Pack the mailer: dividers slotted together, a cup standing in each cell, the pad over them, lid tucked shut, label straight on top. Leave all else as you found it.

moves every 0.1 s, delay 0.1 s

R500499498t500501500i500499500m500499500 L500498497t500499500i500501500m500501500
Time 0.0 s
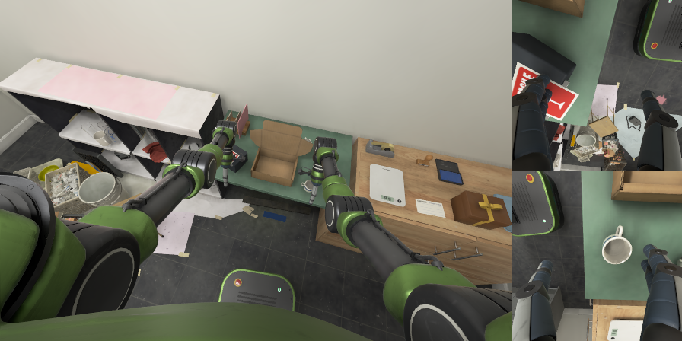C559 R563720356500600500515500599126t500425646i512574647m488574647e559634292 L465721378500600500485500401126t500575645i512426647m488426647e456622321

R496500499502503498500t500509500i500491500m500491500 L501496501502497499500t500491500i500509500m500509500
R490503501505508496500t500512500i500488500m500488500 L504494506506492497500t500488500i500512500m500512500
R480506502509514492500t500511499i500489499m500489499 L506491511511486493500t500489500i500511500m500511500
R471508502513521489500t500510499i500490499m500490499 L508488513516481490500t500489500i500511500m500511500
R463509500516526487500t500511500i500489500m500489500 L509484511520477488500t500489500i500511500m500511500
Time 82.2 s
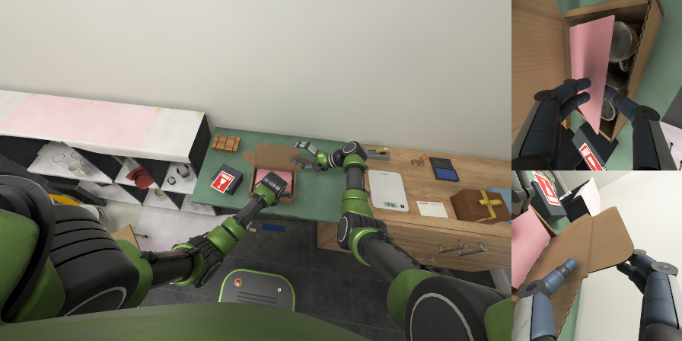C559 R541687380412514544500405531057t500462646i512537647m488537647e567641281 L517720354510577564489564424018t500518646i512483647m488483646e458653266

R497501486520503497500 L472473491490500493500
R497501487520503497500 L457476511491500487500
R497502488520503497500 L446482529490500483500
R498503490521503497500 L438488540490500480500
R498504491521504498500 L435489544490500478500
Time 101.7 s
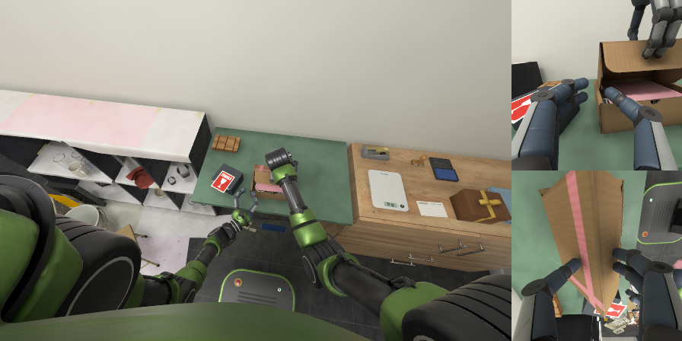C559 R519705365500600503487503401045t500468645i512530646m488530646e544649265 L488719348525487596596519477023t500521646i512480646m488480647e444655246

R499513487514500498500i500499500 L464505489520520530500
R499514487515500498500i500499501 L461504490519521531500
R499514488515500499500m500499501 L458504492518521531500
R499513490514500499500i500499501 L455504493517522531500
R499511492511500499500 L453503496517522531500
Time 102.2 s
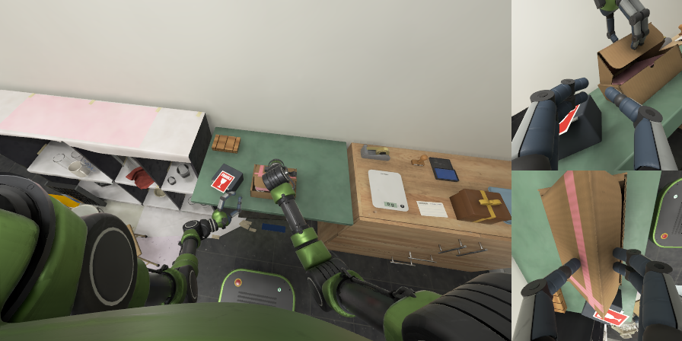C559 R519710361503598521487522403046t500467645i512531647m488531647e546653253 L473720343558480579570562465023t500521646i512480646m488480647e445656250

Ri500499500m500499500 L451503499516523531500
L451503504515524531500
R500501499502500500500t500501501 L451504510514524532500
L453505515514523531500
Rt500502500 L457505520513522530500
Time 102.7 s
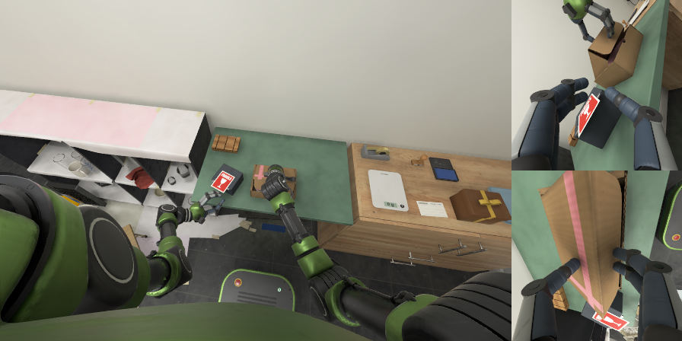C559 R519712360504596529488529405046t500467646i512531647m488531647e548654248 L453723344587499550520592467023t500521646i512480646m488480647e437654264

L464505521511519526500
Ri500499499m500499499 L473504518509515521500
L482503513506510514500
hold
hold
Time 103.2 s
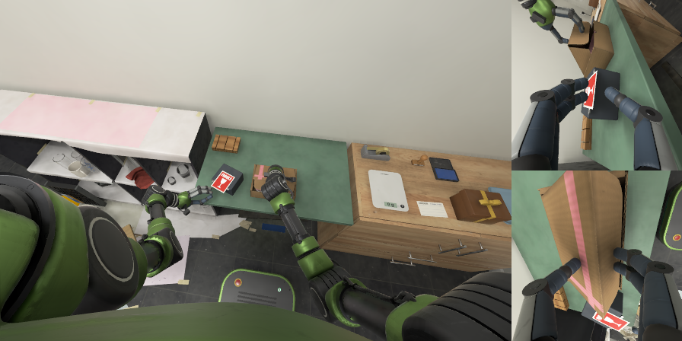C559 R519712360504596529488529405046t500468646i512532646m488532646e548654248 L442725350593518533489597477023t500521646i512480646m488480647e431652273

Ri500498500
L501499499500500501500
Rm500498500
L501499499
Ri500497500
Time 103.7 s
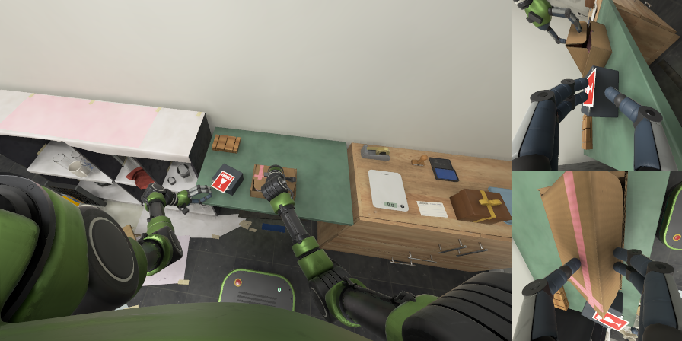C559 R519712360504596529488529405047t500468646i512532646m488532646e548654248 L442725350593520532487597478023t500521646i512480646m488480647e431651274

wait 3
Rm500497501 L501499499
Rm500497500
Ri500497500m500497500
R501500500
Rt500502499i500497500
hold
L500499501t500496500i500504500m500504500
L492496506502502504500t500495500m500505500
Rt500501500 L483491515505503508500t500495500i500504500m500505500
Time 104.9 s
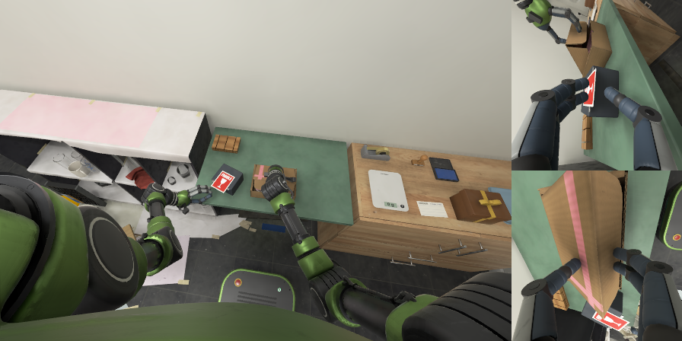C559 R519712360504596529488529405046t500468645i512531647m488531647e548654248 L441725351593520532486597478018t500518646i512482646m488483647e431651274

L477485532509506514500t500495500i500505500m500505500
Ri500496499 L478481549512507518500t500495500m500505500
L492479563514508521500t500496500i500505500m500505500
L510480569514508521500t500499500i500501500m500501500
L528482570514508521500t500495498i500504499m500504499
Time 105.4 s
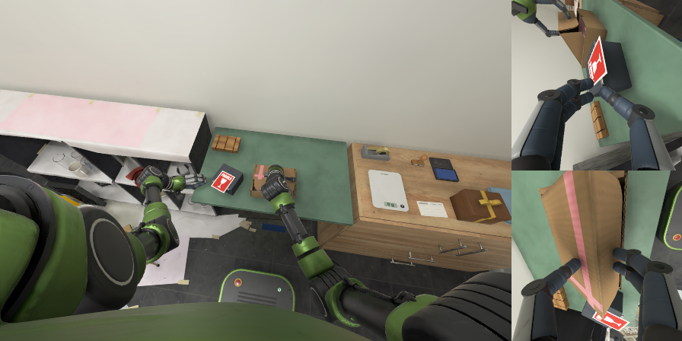C559 R519712360504596529488529405046t500468645i512531647m488531647e548654248 L435720367589535528466594493006t500512646i512488646m488489647e428649281

Rm500497499 L542485567514508519500t500499500i500502500m500501500
L552489561514508518500t500497499i500502499m500503499
L560493554514508517500t500494498i500504499m500505498
Ri500497500 L566498547514507516500t500501500i500500501m500499500
Rm500498500 L571501540514507515500t500503501m500498501
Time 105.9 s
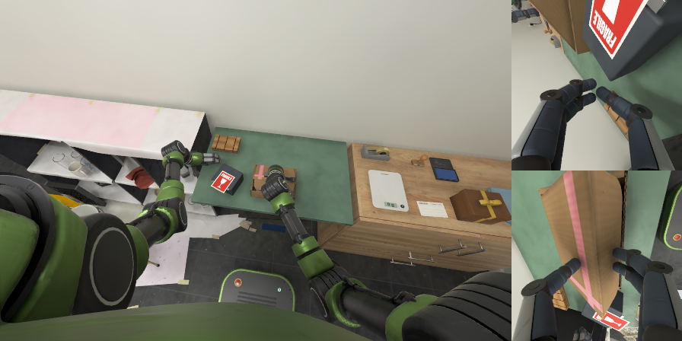C559 R519712360504596529488529405045t500468645i512531646m488530646e548654247 L453716392581552526443581515000t500507644i512492645m488493645e434644294

Rt500501501 L576505532514507515500i500499501
L578507525515508514500
Ri500498499 L580509516515509514500
L581511509515509513500
L582512500514510512500
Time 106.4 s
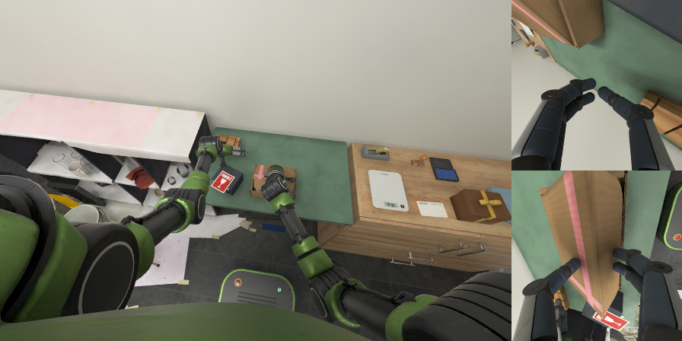C559 R519712360504596529488530405046t500468646i512531646m488531647e548654247 L482719404573563529431563537003t500510645i512490647m488491647e447640301

L580514493514511511500
Rt500502499 L571516486513511509500
Ri500497500 L559520482511509507500
L539523482507506505500
L521524484
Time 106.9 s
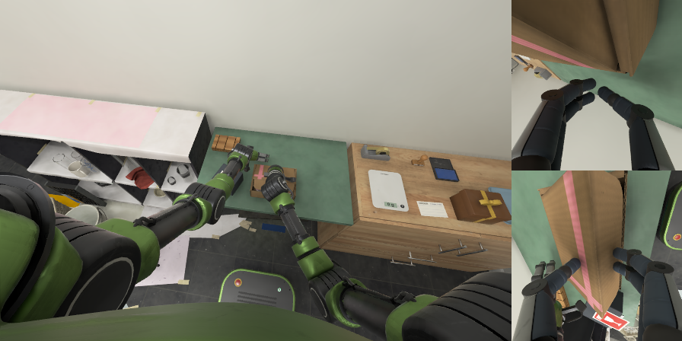C559 R518712360504596529488530405046t500468646i512531646m488531647e548654247 L511726401568567530430545556003t500510645i512490647m488491647e461638303

L507519485
L500512485
hold
L497508487
hold
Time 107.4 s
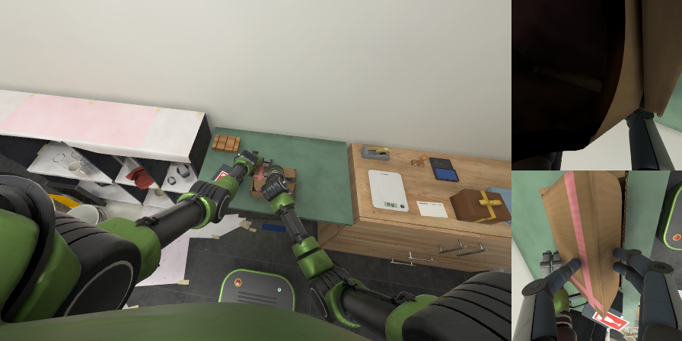C559 R519712359504596529488529405045t500469645i512531647m488531647e548654247 L515730398568567531431543558002t500510645i512492646m488491647e465637303

Li500497500
Li500497501
Ri500497500 Li500496501
Li500496502
R500499500502500500500t500499500 Li500496502
R500499498504500500500 Li500495502
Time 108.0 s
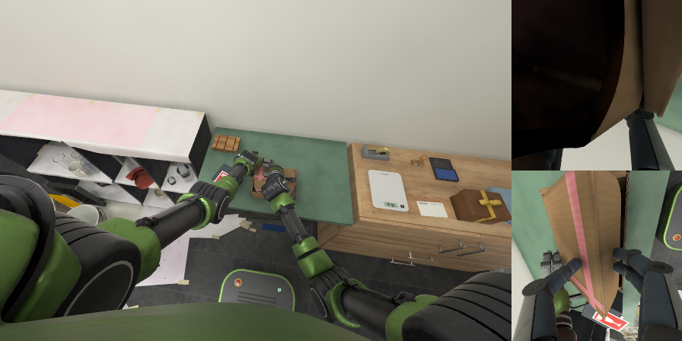C559 R519712359504596529488529405045t500469645i512531647m488531647e548654247 L515730398568567530431544558002t500510645i512492646m488491647e464637303

R500499497506500499500
R500499497507500499500
R500499498507500499500
hold
R501501501502500500500
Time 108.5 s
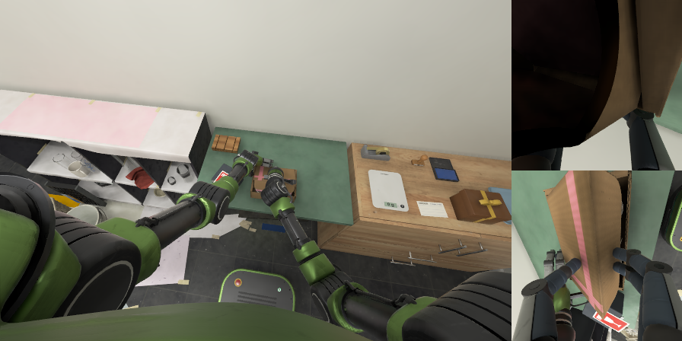C559 R519712359505593535488536407045t500468645i512531647m488531647e549655244 L515730398568567530431544558003t500510645i512491647m488491647e464637303

R501502503499500501500
R501503505496500501500
R501503505495500501500i500498500
R501502505
R501501503497500500500m500499500
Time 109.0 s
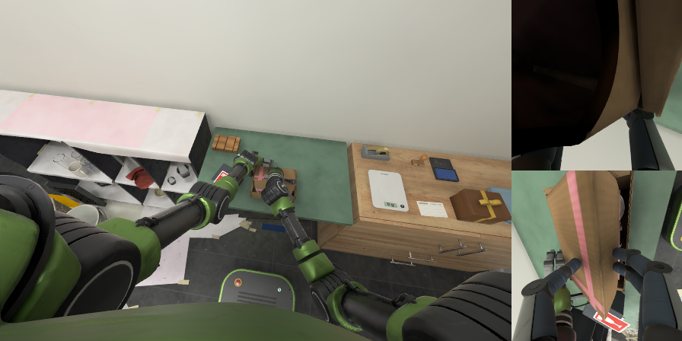C559 R519713360504594534488534407045t500468645i512530647m488530646e548655246 L515730398568567530431544558003t500510645i512490647m488491647e464637303

Ri500499500
hold
hold
hold
R501504499504501500500
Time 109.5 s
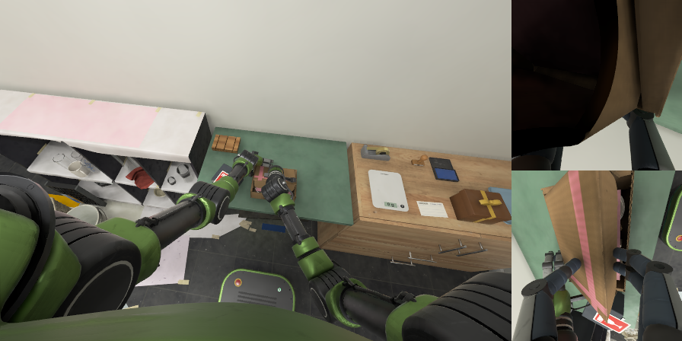C559 R519713360504595531488531406045t500468645i512531647m488531646e548654247 L515730398568567530431544558003t500510645i512490647m488491647e464637303

R500507497507501499500
R500510495510500499500m500499500
R500510495510500499500
R500510495
R500510495504500500500
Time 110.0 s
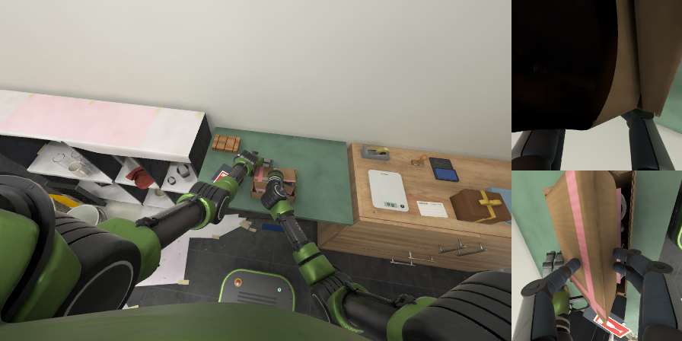C559 R519715359505592540488540409046t500468645i512531647m488531646e549655244 L515730398568567530431544558003t500510645i512490647m488491647e464637303

R500508494499499500500 Li500498501
R500506494494499501500t500501501
R501505494491500501500
R501506494489500502500t500502500
R501507494489500501500t500505499i500496499m500496499
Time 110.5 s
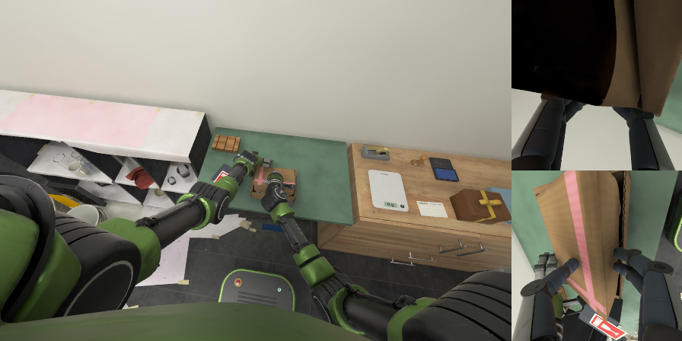C559 R519718357504594535488535407050t500465646i512532647m488532647e549655244 L515730397568567530431544558003t500510645i512490647m488491647e464637303

R500507494490500501500t500507498i500495499m500495499
R500506495
hold
L498506493
Li500501499
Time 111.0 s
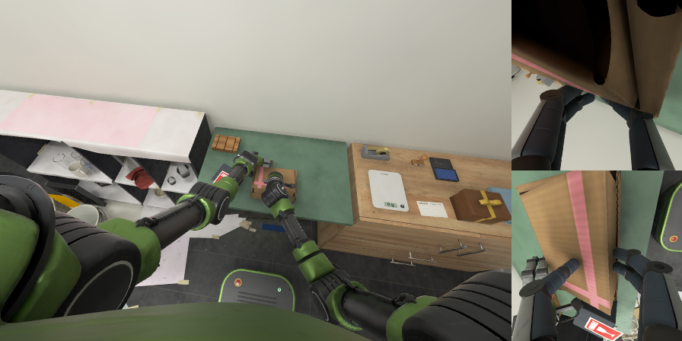C559 R519720356504596527488527405047t500466645i512530647m488530646e548655246 L514731397568567530431544558004t500510645i512488647m488491647e464637302

hold
Li500502499
R501504496497500501500 L498501495t500509500i500492500m500491500
R501511493495500501500 L498492499t500511500i500488500m500489500
R501516491494500501500 L495482503501500500500i500487500m500491500
R500519492i500495499 L490471509500499498500i500488500
R500517493t500507499i500495499m500495499 L474470512498496495500i500496500
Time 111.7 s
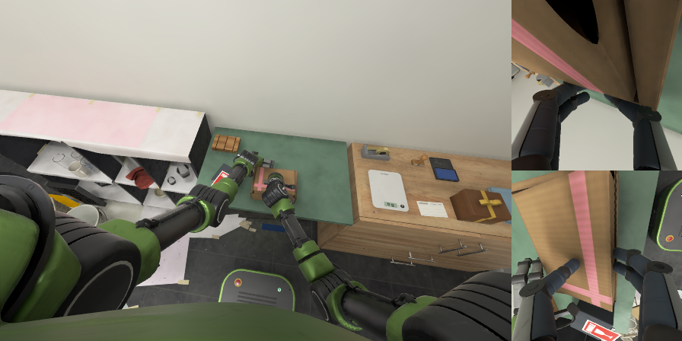C559 R519722354503597524488524404046t500467645i512530647m488530646e548654246 L514729397567568530431543558022t500520645i512481646m488482647e463639300

R500515495497500500500i500496500 L455476512495493490500i500502500
R500508496 L438484510492491487500
R500496498t500507500i500501501m500501502 L428487509491490485500i500503500
R501486498t500506500i500502501m500502502 L424488505491490484500
R501478498t500504500i500501501 L423487499491490484500
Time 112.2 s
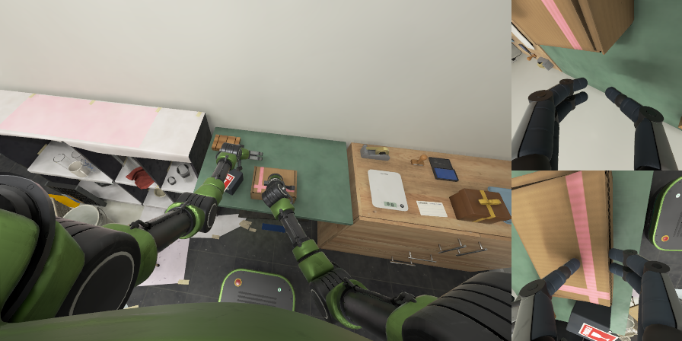C559 R519723354503598521488521403040t500468645i512525645m488525645e548654247 L497720402572561532432556548025t500521645i512479646m488480647e454642298

R500476498t500497501i500505501m500505501 L423486491492491483500
R500483497 L424487484492491484500
L436489482494492486500
L459494487496495491500
hold
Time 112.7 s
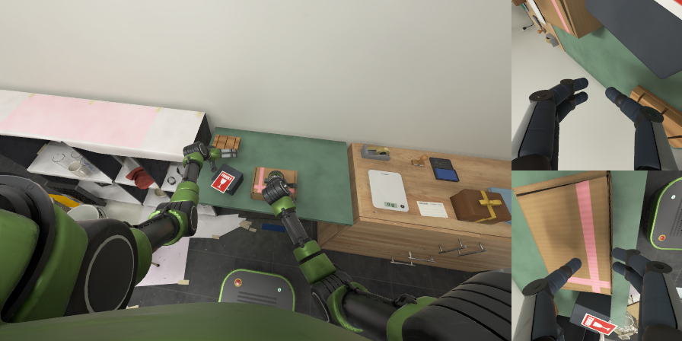C559 R519716352503598521488521403045t500468646i512530647m488531647e549655245 L466715399580548536441575531024t500521645i512479646m488480647e441645293

L495499498
hold
hold
hold
L479498487497497496500
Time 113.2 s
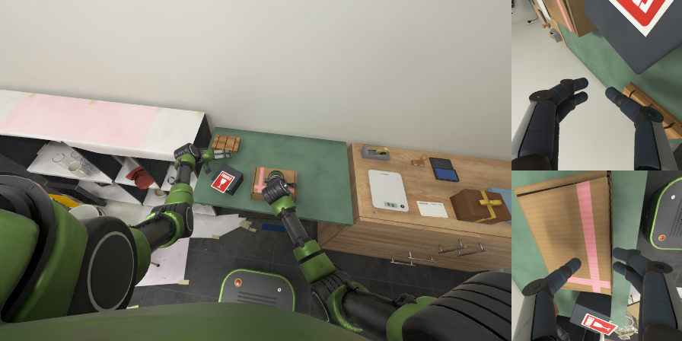C559 R519717352503598520488521403045t500468646i512531647m488531647e549655245 L461715397581545536444577529024t500521645i512479646m488480647e438646291

R501500499 L459499476494494491500
L444503463491492487500
L442507454489493485500
L447510446487493485500
L454513439485494484500
